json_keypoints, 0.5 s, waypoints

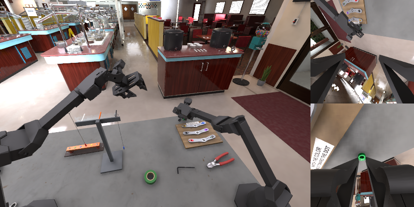R 630 -279 16, 42 -33 -85, 62 78 0, 13. L 461 31 365, 49 -56 -67, 16 81 -56, 66. Camera -73 -6 684, 80 -6 -59, -7 -100 0
{"right": {"points": [580.2, -238.8, 117.6, 619.6, -291.7, 16.0, 640.4, -265.5, 15.9]}, "left": {"points": [402.2, 98.3, 444.8, 468.0, 66.0, 340.5, 454.1, -3.8, 388.8]}}

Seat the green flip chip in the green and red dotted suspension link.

{"right": {"points": [580.1, -239.2, 117.7, 622.8, -287.8, 15.9, 637.3, -269.4, 15.9]}, "left": {"points": [402.5, 98.0, 444.7, 468.0, 65.9, 340.1, 454.3, -4.0, 388.3]}}
